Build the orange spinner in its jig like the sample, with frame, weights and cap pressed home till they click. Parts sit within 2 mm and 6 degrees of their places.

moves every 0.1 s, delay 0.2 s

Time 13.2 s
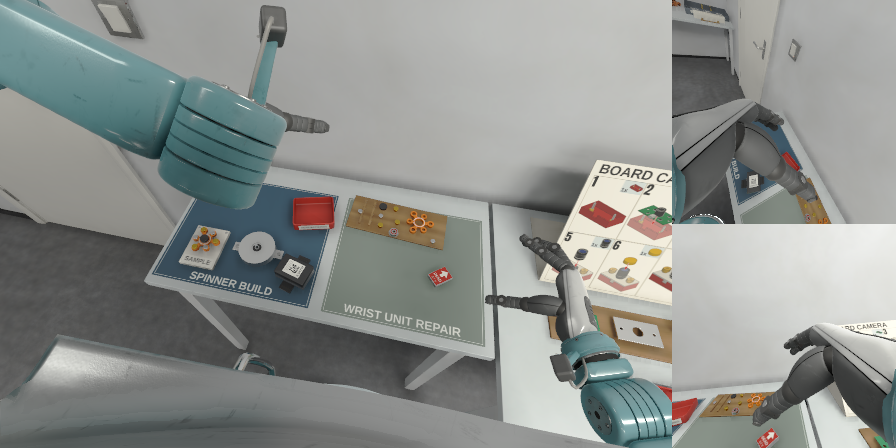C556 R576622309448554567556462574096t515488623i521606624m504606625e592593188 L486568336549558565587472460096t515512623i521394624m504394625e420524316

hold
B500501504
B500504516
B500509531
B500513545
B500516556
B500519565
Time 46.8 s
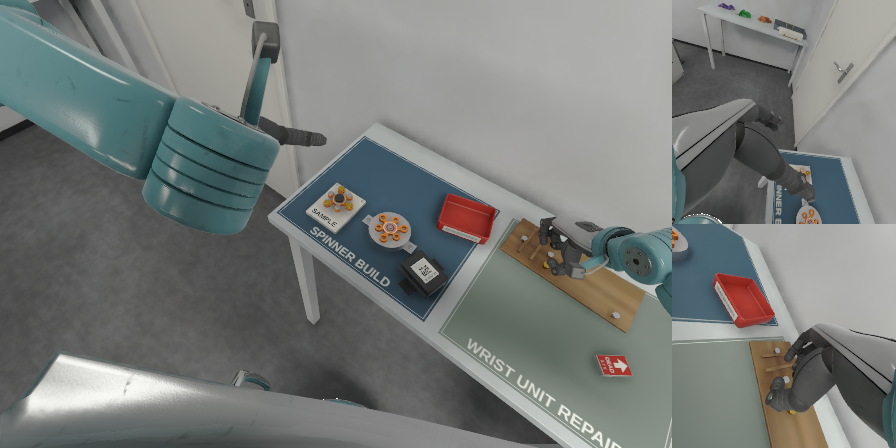C556 R611642325500600500503500600018t517524607i517570608m507543574e618582230 L485569331549559564587471460096t515512623i521394624m504394625e420527316

R503507499
hold
R499500500
hold
hold
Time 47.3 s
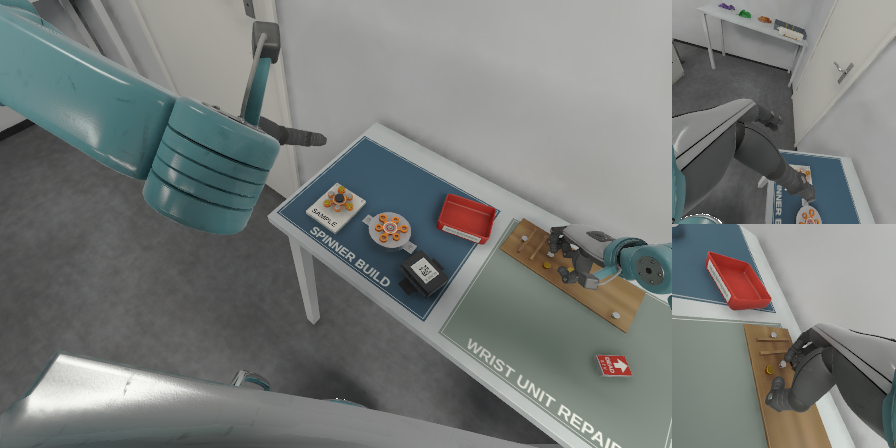C556 R614645325500600500503500600018t517524607i517570608m507543574e618582230 L485569331549559564587471460096t515512623i521394624m504394625e420527316

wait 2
R496506501t500505500i500495500
R493511502
R494512501i500495500
R497509501i500495500
R499506500i501495500
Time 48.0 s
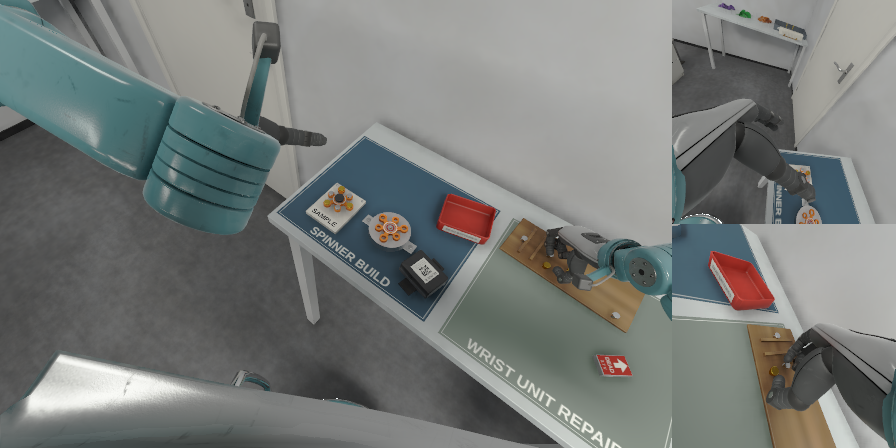C556 R612648325500600500503500600012t517528607i517566608m507543574e617584230 L485569331549559564587471460096t515512623i521394624m504394625e420527316

Rt501502500i501495500
Rt501503500i501495500
Rt500504499i500495500
Rt500504499i500495500
Rt500504500i500497500
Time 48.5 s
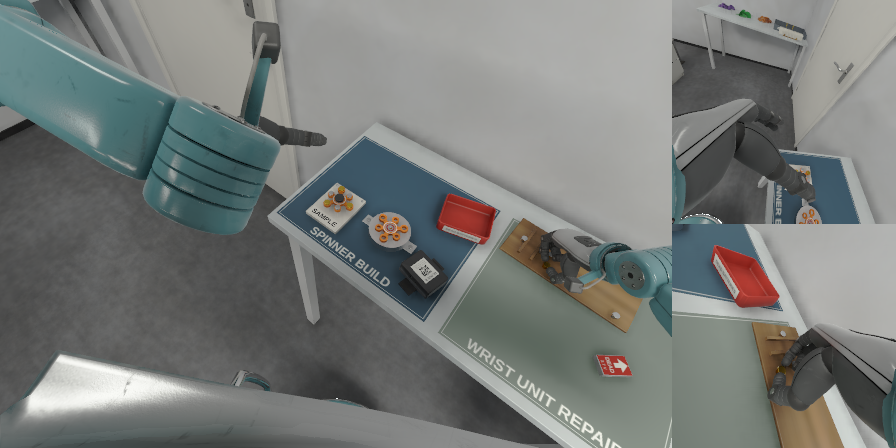C556 R612650325500600500503500600005t518531607i519558608m507543574e616584231 L485569331549559564587471460096t515512623i521394624m504394625e420527316

Rt500500499i500498498m500500499
Rt500502498i501496497m500500497
hold
Rt501505498i501496498m500500497
Ri501494498m500500497
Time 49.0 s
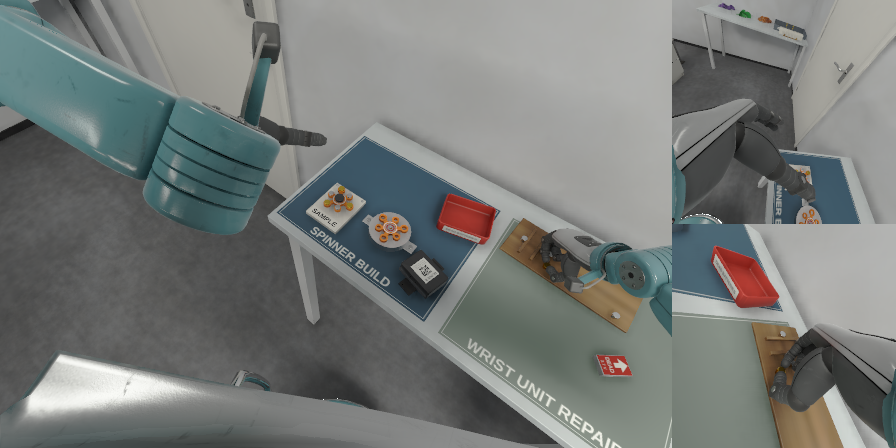C556 R612650325500600500503500600003t517532607i519557608m507543573e616584231 L485569331549559564587471460096t515512623i521394624m504394625e420527316

Ri501494497m500500497
Rt500505497i501493497m500500497
hold
Rm500500497
R500496500
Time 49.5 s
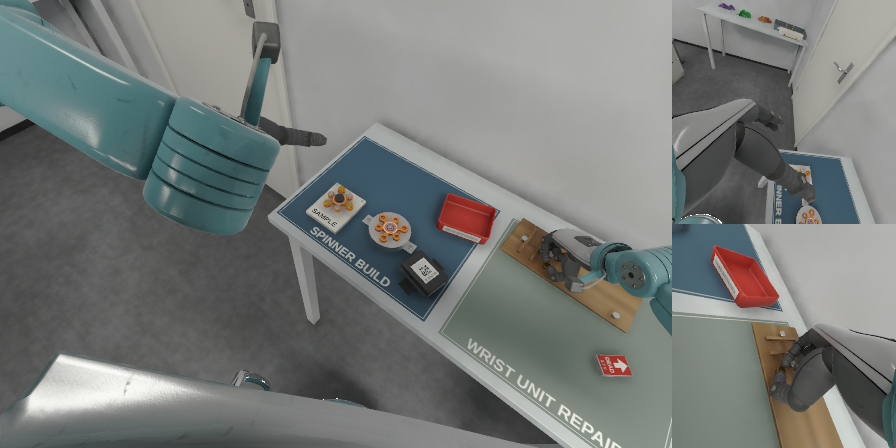C556 R612650325500600500503500600003t518533607i518557608m507543568e616584231 L485569331549559564587471460096t515512623i521394624m504394625e420527316

R499487500m500500497
R494479502
R483476506
R470481510m500501498
R459491513
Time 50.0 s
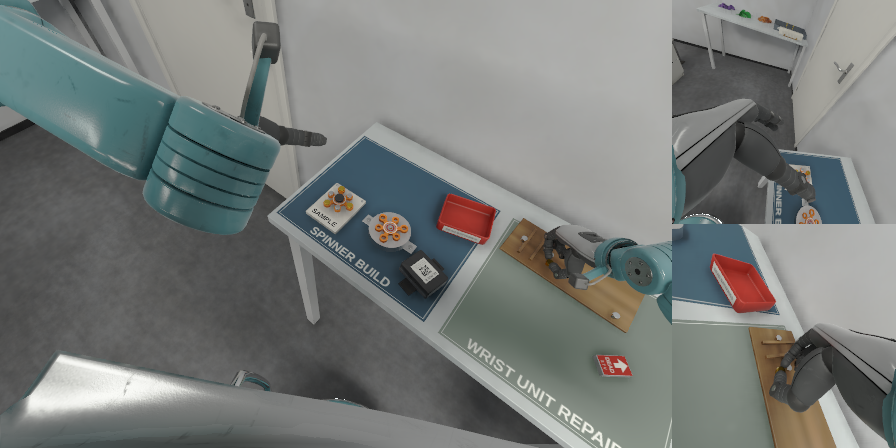C556 R611645325500600500503500600002t518533607i518557609m507544565e617583230 L485569331549559564587471460096t515512623i521394624m504394625e420527316

R454498514
R453500515e479514519
R453500514
R454500515
R454500515
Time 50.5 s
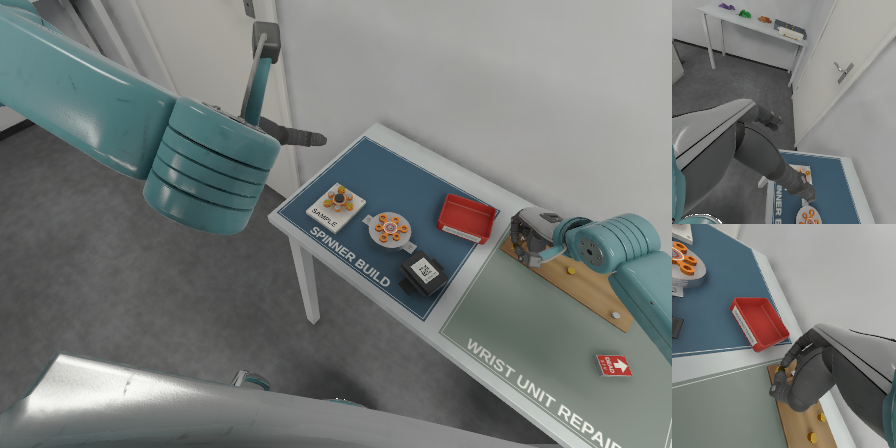C556 R589641332500600500503500600003t518533607i518557609m507544563e607590239 L485569331549559564587471460096t515512623i521394624m504394625e420527316

R453500514
R453500514
R454500514
R455501514
R458502513
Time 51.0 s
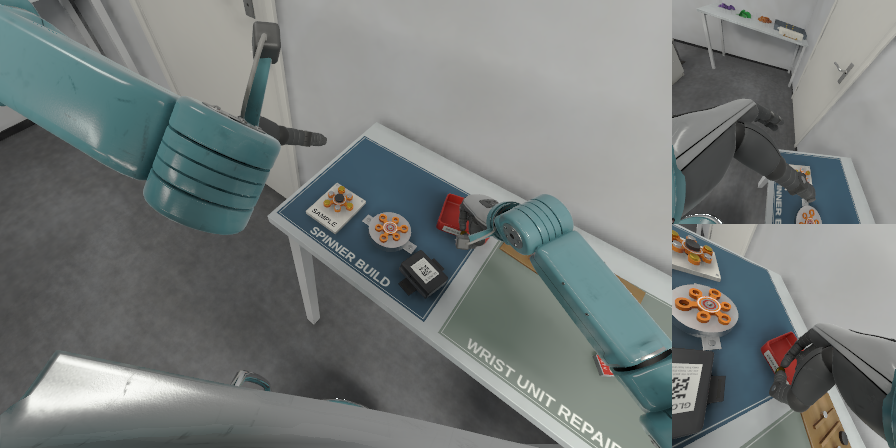C556 R565641340500600500503500600003t518533607i518557609m507544563e592596250 L485569331549559564587471460096t515512623i521394624m504394625e420527316

R463502512
R469503510
R475502508
R481502505
R488501503
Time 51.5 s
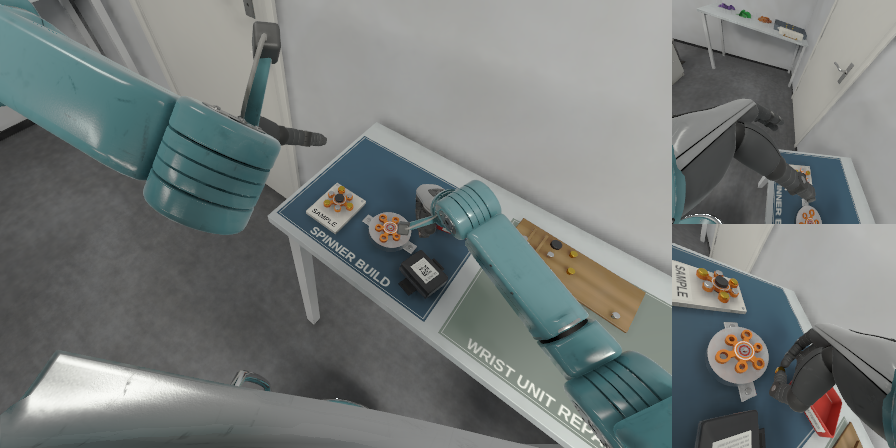C556 R545642346500600500503500600003t518533607i518557609m507544563e578597258 L485569331549559564587471460096t515512623i521394624m504394625e420527316

R495501502
R499500501
hold
hold
hold
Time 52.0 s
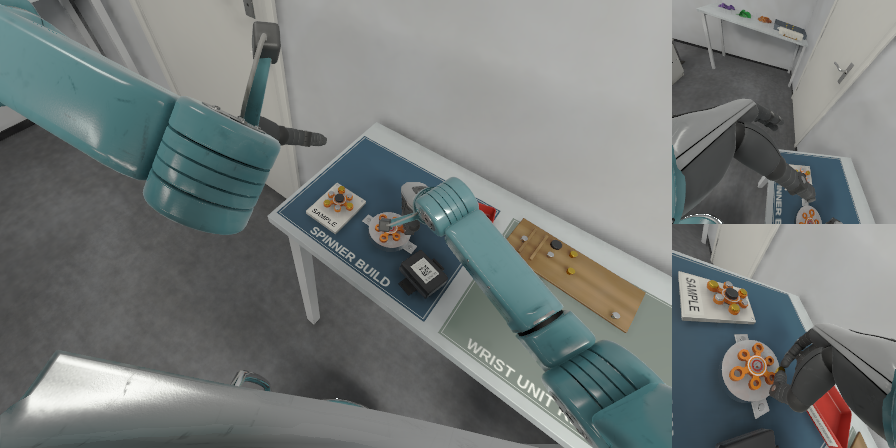C556 R541642348500600500503500600003t518533607i518557609m507544563e576596259 L485569331549559564587471460096t515512623i521394624m504394625e420527316

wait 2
R500503498
R500506496
R501507496
R501506498
R500505500
R499504500
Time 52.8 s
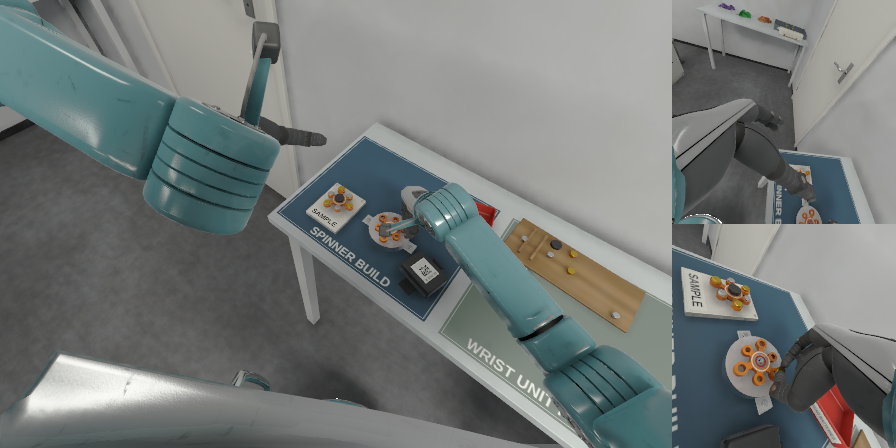C556 R541645346500600500503500600003t518533607i518557609m507544563e576597258 L485569331549559564587471460096t515512623i521394624m504394625e420527316

hold
R500501500i501492495m500501500
hold
hold
R500500500
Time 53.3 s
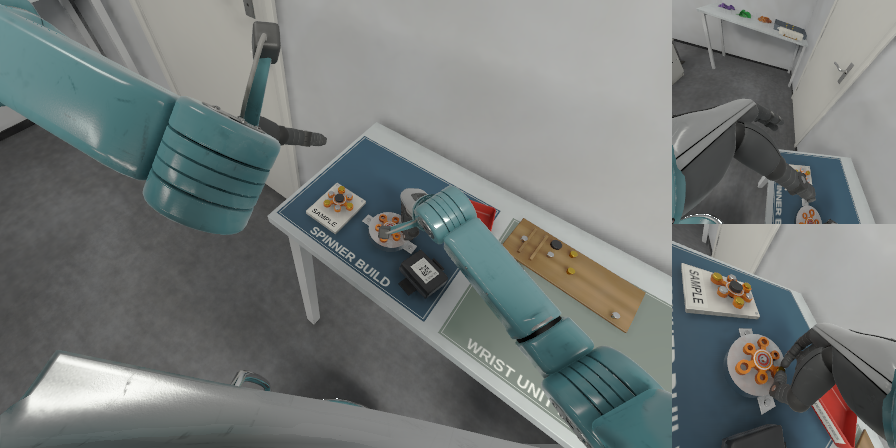C556 R541646347500600500503500600003t518533607i518557608m507545563e576597258 L485569331549559564587471460096t515512623i521394624m504394625e420527316

Rt500507496i502491494
R500503499t502515492i504484489m500499502
R500507499t503524484i506477481
R500509499t503527481i506475478m500500501
R500510499i506474478m500500499
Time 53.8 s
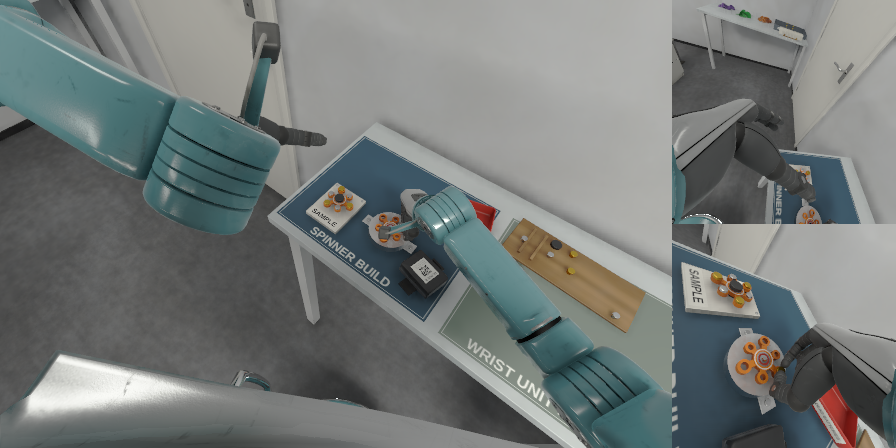C556 R541646347500600500503500600003t518533607i518557608m507545564e576597258 L485569331549559564587471460096t515512623i521394624m504394625e420527316

R501513499
R501515498t503528480i506474479m500500499
R501516498
R501517498
hold
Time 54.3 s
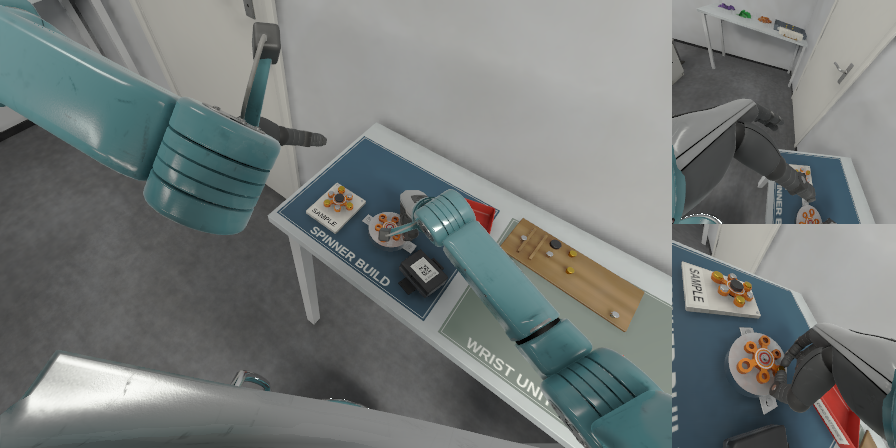C556 R541647347500600502503498600003t518534606i519558608m507545563e576598258 L485569331549559565587471460096t515512623i521394624m504394625e420528316

hold
R501512499t502516491i503483490e501499501
R500507499t500502499i500498499
R500504500t500499500i500501500
R500501500t500498500i500502500
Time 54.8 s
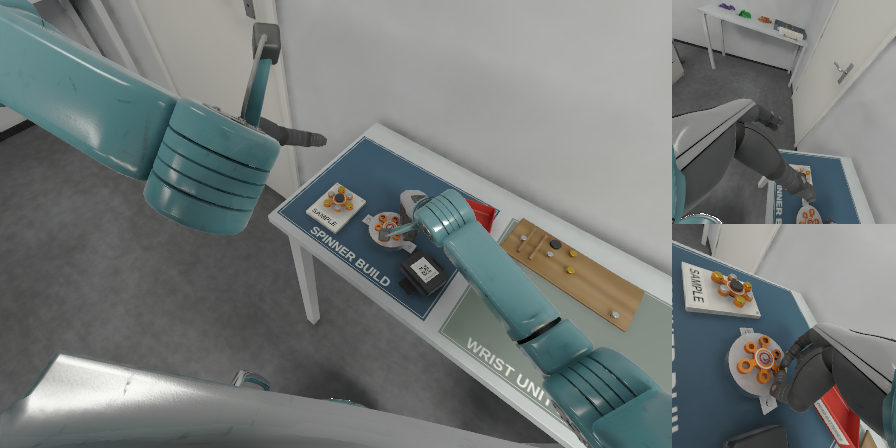C556 R541647347500600501503499600003t518534606i519558609m507545563e576597258 L485569331549559564587471460096t515512623i521394624m504394625e420528316

R500500500t500497500i500502500
R500498500t500496500i499503500 L500500500
R500496500t500492501i499509500m500499504
R501493500i499509500m500500506
R508488499t499497500m500500506
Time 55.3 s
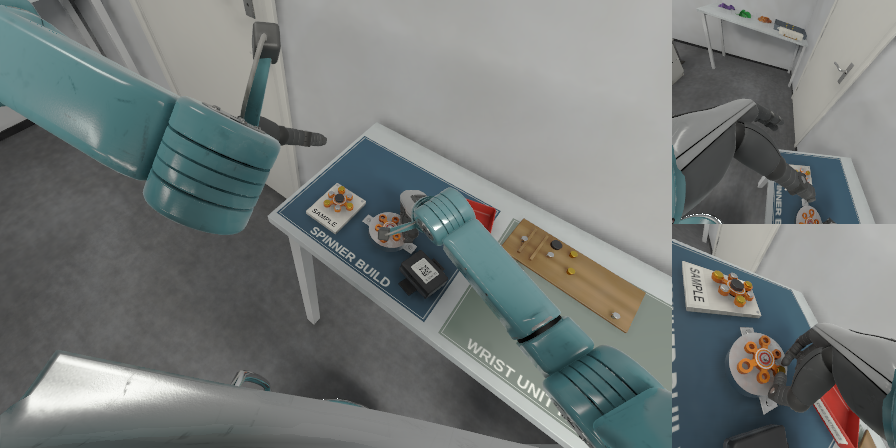C556 R541647346500600500503500600008t517530606i518561608m507545563e576597258 L485569331549559564587471460096t515512623i521394624m504394625e420527316

R518484497500501500500m500500506
R533487494m499499505
R545493491499502500500
R552498489499503500500i500500499m500500502
R553500489500503500500
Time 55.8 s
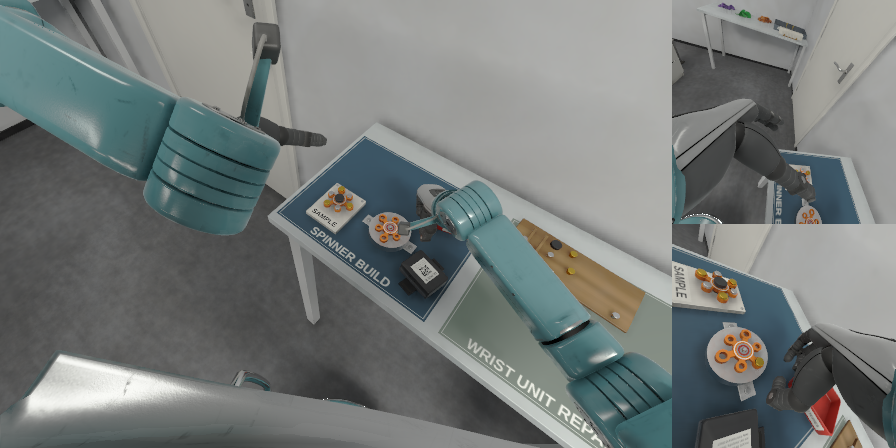C556 R553641344500600500505500600016t517525606i517569608m506543573e585596254 L485569331549559564587471460096t515512623i521394624m504394625e420527316

R553500489500503500500t501500500m500500501
R554500489500503500500e533490482
R554500489500503500500
R554500490500503500500
R553500490500503500500
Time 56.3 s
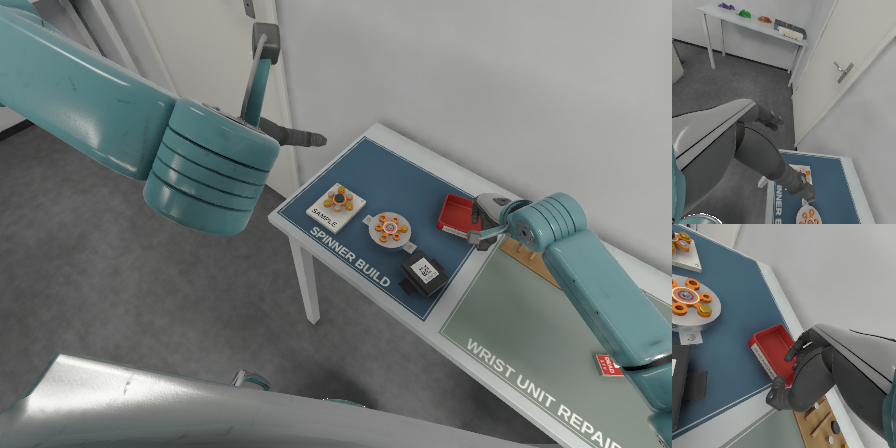C556 R581640338500600500510500599016t517525606i517569607m506543574e602592244 L485569331549559564587471460096t515512623i521394624m504394625e420527316

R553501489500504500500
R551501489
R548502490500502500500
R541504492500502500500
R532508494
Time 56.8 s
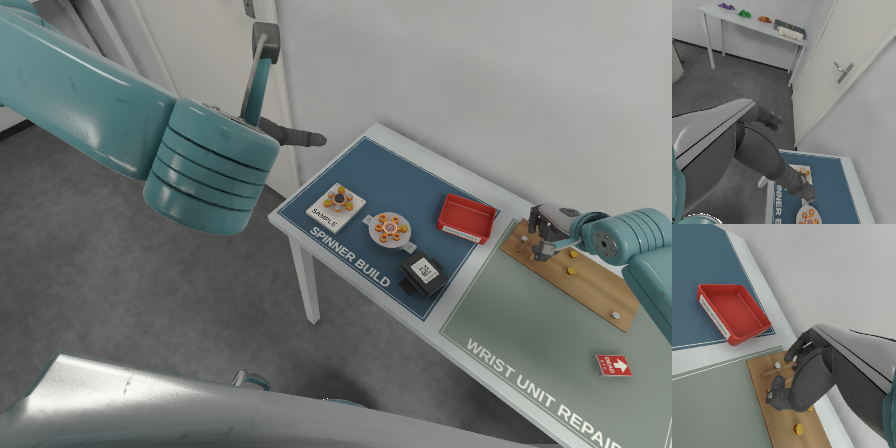C556 R608641332500600500515500599016t517525606i517569607m506543574e613586236 L485569331549559564587471460096t515512623i521394624m504394625e420527316

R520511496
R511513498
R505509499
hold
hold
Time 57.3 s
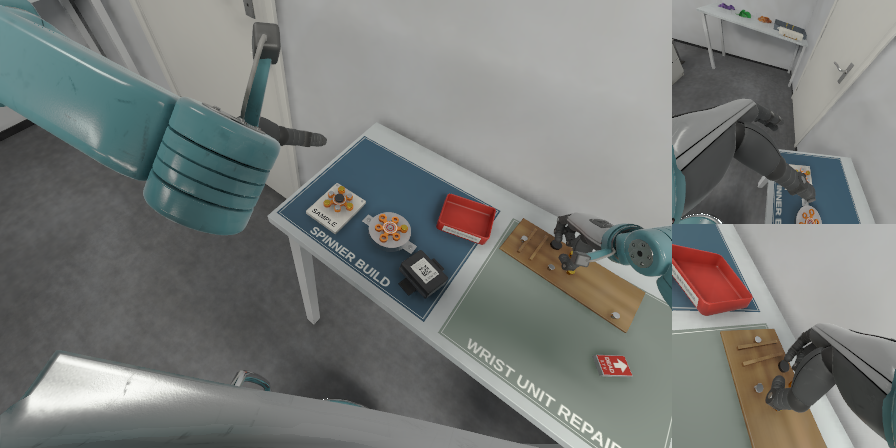C556 R618645330500600500516500599016t517525606i517569607m506543574e615584235 L485569331549559564587471460096t515512623i521394624m504394625e420527316

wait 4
R498495495
R496490490
R496493485
R495500483
R497506487
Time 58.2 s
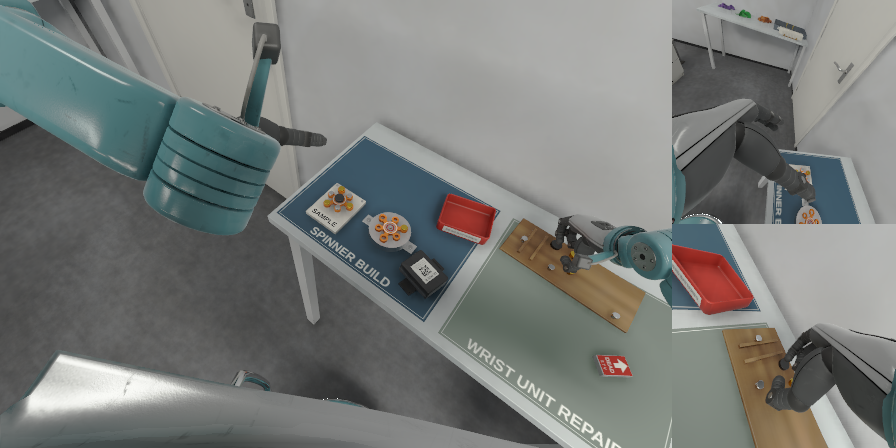C556 R617643328500600500516500599016t517525606i517569607m506543574e617583231 L485569331549559564587471460096t515512623i521394624m504394625e420527316

R498508494
R499506498
hold
hold
hold
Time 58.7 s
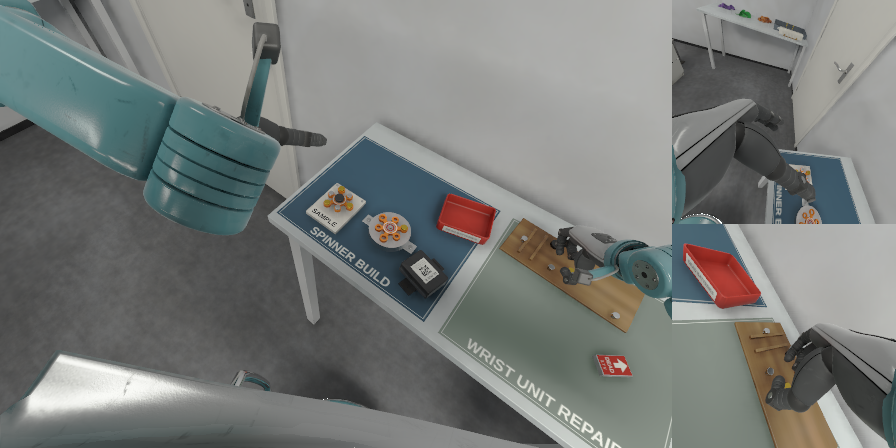C556 R616645323500600500516500599016t517525606i517569607m506543574e617584228 L485569331549559564587471460096t515512623i521394624m504394625e420527316

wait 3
R497506502t500505500i500495500
R495511503
R495512502
R498509501i500495500
R499505500t500501500
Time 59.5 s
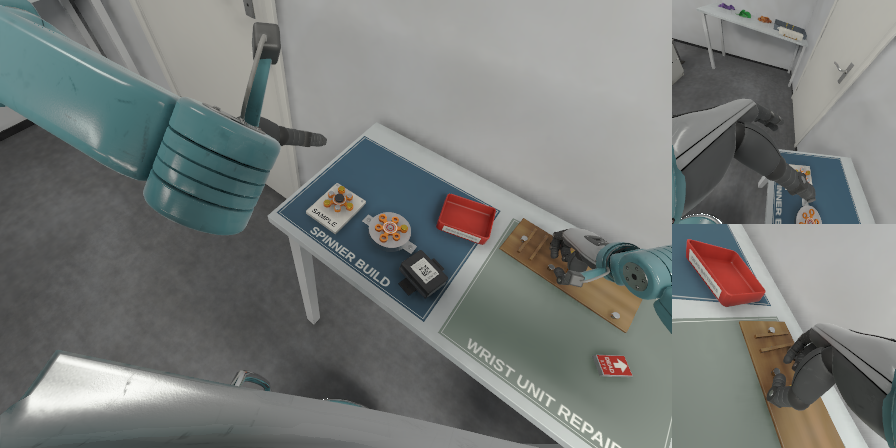C556 R614648324500600500516500599010t517529606i518565607m506543574e616585229 L485569331549559564587471460096t515512623i521394624m504394625e420527316

R500502500t500501500i500495500
Rt500503500i500495500
Rt500503500i500495500
Rt500504500i500495500
Rt500503500i500495500
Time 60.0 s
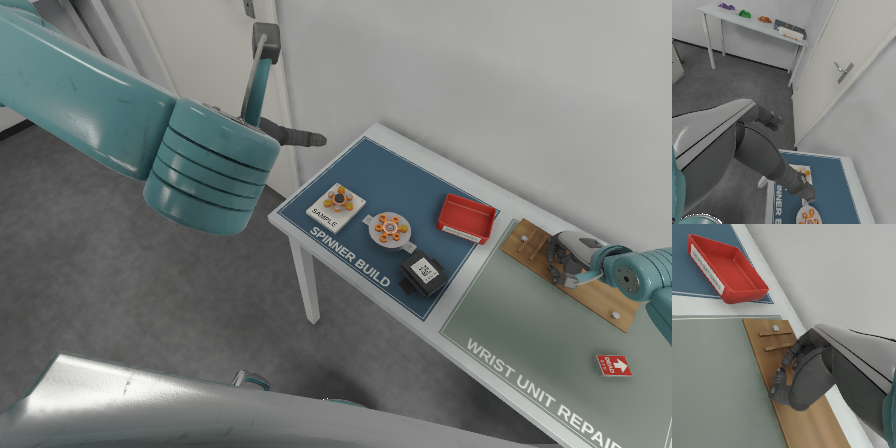C556 R614650324500600500516500599003t517533606i518558608m506543574e614586229 L485569331549559564587471460096t515512623i521394624m504394625e420527316

Rt500501500i500499500
Rt501501498i501498498m500500499
Rt501502497i501497497m500500497
hold
Rt500504498i501495498m500500497
